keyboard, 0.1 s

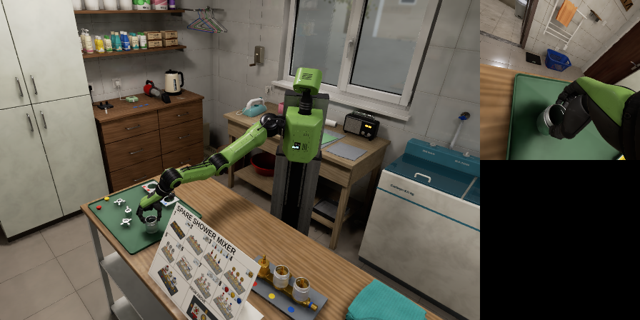R -362 889 1092, 0 100 0, -99 0 -16, 43, tips 15 16 124, 24 74 125, 6 75 125, -10 40 64. Base. Camera 1775, 2 47 88, 100 -3 0

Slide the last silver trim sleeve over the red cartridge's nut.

> r8 e1 x15 index 0 -2 0 middle 0 -2 -1 ring 0 0 -1
